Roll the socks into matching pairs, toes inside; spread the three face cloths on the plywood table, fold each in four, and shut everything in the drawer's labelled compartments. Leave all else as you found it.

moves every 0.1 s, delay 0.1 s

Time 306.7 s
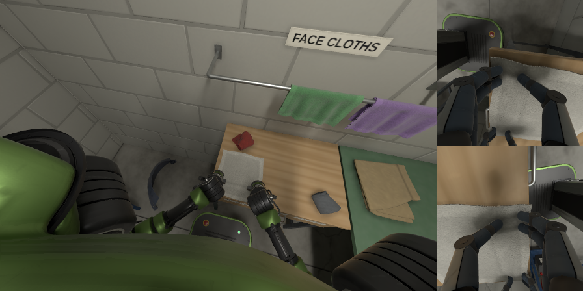C560 R540706290500600500472500404024t500479646i512520646m488520647e569649194 L495706302500600500521500598025t500521646i512480646m488480646e419651238 E514560

R501503504t500505500i500495500m500495500 L501502503t500495500i500504500m500505500
R501503504t500505500m500495500 L501502504t500495500i500504500
R501502504t500505500i500495500m500495500 Lt500495500i500504500m500505500
R501502503t500505500i500496500m500495500 L500502504t500495500i500504500m500505500
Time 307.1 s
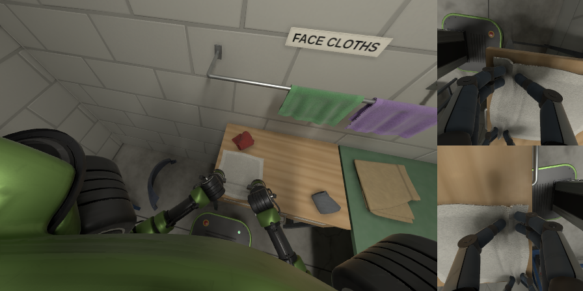C560 R541706291500600500472500404014t500484645i512515646m488515646e568649195 L495706304500600500521500598014t500516645i512484646m488484646e421651238 E514560

R501503503t500505500i500496500m500495500 L500502504t500495500i500504500m500505500
R502503503t500505500i500496500m500495500 L500502504t500495500i500504500m500505500
R502503503t500505500i500496500m500495500 L500502504t500495500i500504500m500505500
R501503503t500505500i500496500m500495500 L501502504t500495500i500504500m500506500
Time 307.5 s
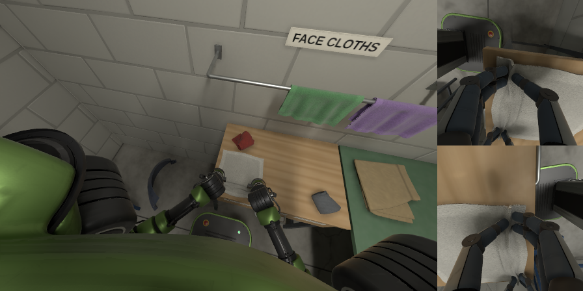C560 R541706293500600500472500404004t500489646i512511646m488511646e567650196 L496706305500600500521500598006t500511646i512488646m488488647e422652239 E514560

R501503503t500505500i500495500m500495500 Lt500494499i500505500
R501503502t500501500m500494500 Lt500499499m500502499
Rt500506497i500495498m500495498 L500503502i500506500
R501503501t500517492i500487494m500486494 Lt500492497i500505498m500508497
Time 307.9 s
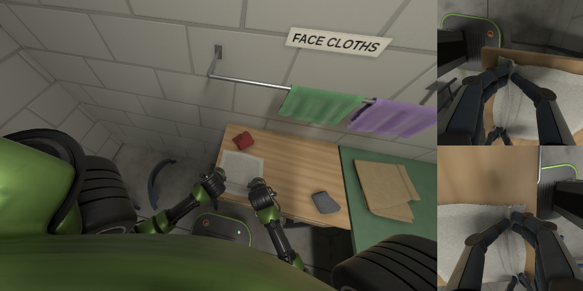C560 R541706294500600500472500404001t500491647i512510648m488509648e567650197 L496705306500600500521500598004t500510646i512489647m488489648e423652239 E514560

Rt500526485i500480490m500480489 Lt500482491i500512494m500516493
Rt500528483i500478489m500477488 L500502501t500473485i500519490m500523489
R500502500 Lt500472483i500521489m500523488
hold
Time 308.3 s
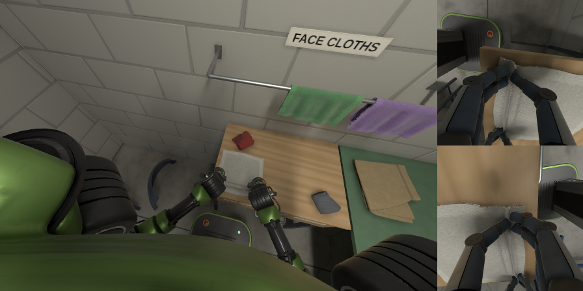C560 R541706294500600500472499404000t500494645i512508646m488508647e566650196 L496706306500600500521500598000t500508645i512491646m488491647e423652239 E514560

Li500520490
Lm500522489
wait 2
R500498500499500500500 L499498500498500501500
R500494501497500501500 L500494501496500501500
R501489503494501502500 L500489503494499502500
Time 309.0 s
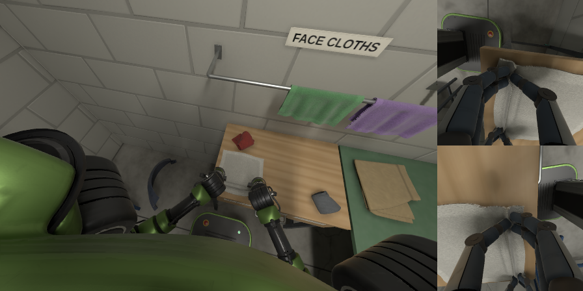C560 R541705294500600499472499404000t500494645i512508646m488508647e566650196 L496705306500600499521501598000t500508645i512491646m488491646e423652239 E514560

R502485505492501502500 L501485505492499502500
R503482507490501503500 L502482508490498502500
R503481510488501503500 L503481511487498502500
R505481515486502504500 L504481515485498503500
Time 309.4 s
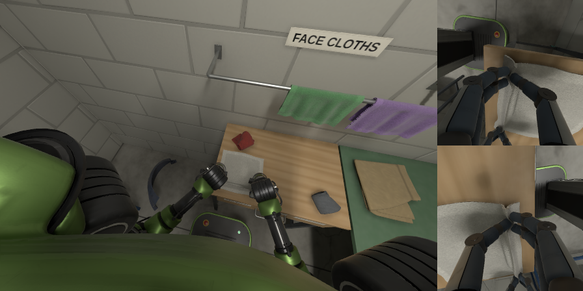C560 R542701295497600491471491405000t500494645i512508646m488507647e562652201 L496701307498600491519509598000t500508645i512491646m488491647e428654240 E514560

R506481519484503505500 L505481519484498503500
R507483523483503505500 L506483523483498503500
R508486525483503506500 L507486526483497503500
R509489527482502506500 L507489527482497503500
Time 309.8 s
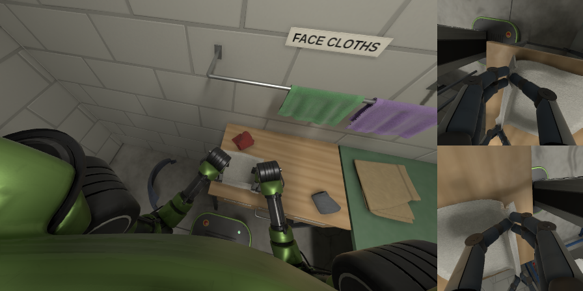C560 R544695301491596472469471409000t500494645i512508646m488507647e556656215 L498695313495596471516530594000t500508645i512491646m488491647e440656249 E514560

R509492528482503506500 L508492528481497503500
R509494528482503506500 L508494529481497503500
R509495529483503506500 L508495529481497503500
R509497528484503506500 L507497529483497503500
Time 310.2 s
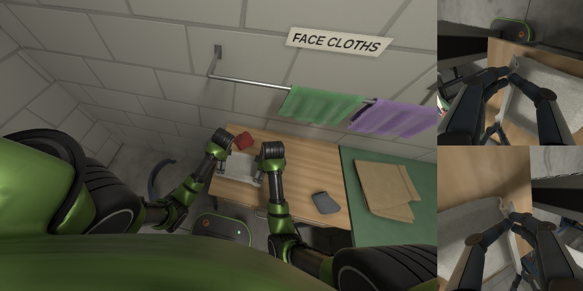C560 R551689315483587453470450419000t500494645i512508646m488508647e559654241 L506689328494587450511550586000t500507645i512491647m488491647e459653269 E514560

R509499528485503506500 L507499528484497502500
R509503527486503506500 L507503528486497502500
R509507527488502505500 L507507527487498501500
R509510526489502505500 L507510526488498501500
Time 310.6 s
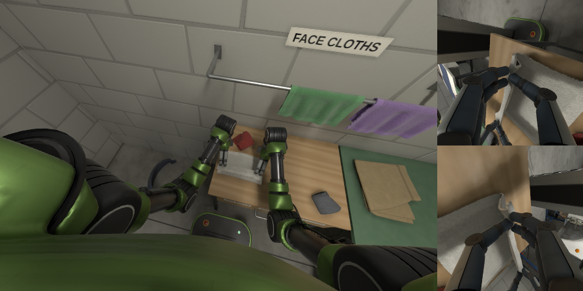C560 R554689325476576439472434430000t500494645i512508646m488508647e560651259 L508689337494575435506566575000t500507645i512491647m488490647e467650284 E514560

R508512525489502504500 L507512525488498501500
R507512522490502504500 L506512523490498501500
R507512520492501504500 L505512521491498501500
R506511518494501503500 L504511518494499500500
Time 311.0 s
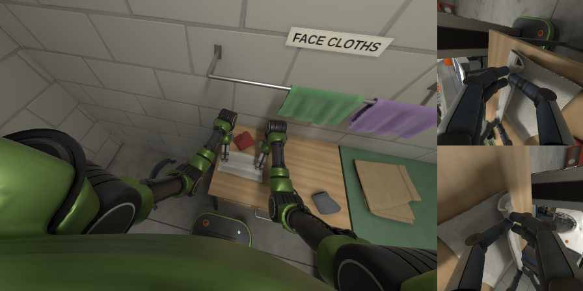C560 R556693333471565430474424440000t500494645i512508646m488508647e562646273 L511693345494565425504576565000t500507644i512490647m488490647e472644297 E514560

R506511517 L505511516496500500500m500524488
R505510515498500501500 L504511515497500500500
R504510514498500501500 L504510514
R504509512 L503509512498500500500
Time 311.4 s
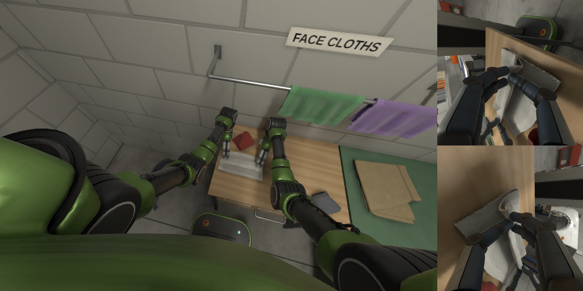C560 R558697338469561427476421444000t500494645i512508646m488508647e564641282 L512697350495561421504580561000t500507644i512490647m488490647e476638306 E514560

R503508510498500501500 L502508510
R503507507 L501507508499500500500
R502505504 L501505505
R501503502
